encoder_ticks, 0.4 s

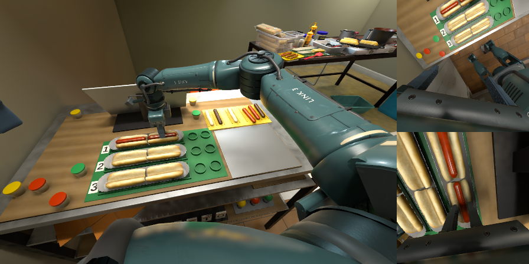R joints 92 16 -104 67 -83 79 -25, 554 -79 61, 0 0 -100, 97 -24 0, 23. L joints 125 38 -82 104 -54 109 21, 351 140 374, 0 -1 -100, -80 -60 1, 110. Torso joints 405. Base. Head -24 44. Camera 104 -33 477, 66 -29 -70, -41 -91 0
3097,2225,863,2816,1108,2943,1764,23,3467,2483,1115,3230,1430,3293,2287,110,405,0,0,2048,1775,2549

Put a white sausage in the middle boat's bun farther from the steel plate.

3107,2228,868,2820,1113,2953,1765,23,3467,2483,1115,3230,1430,3292,2287,110,405,0,0,2048,1776,2549
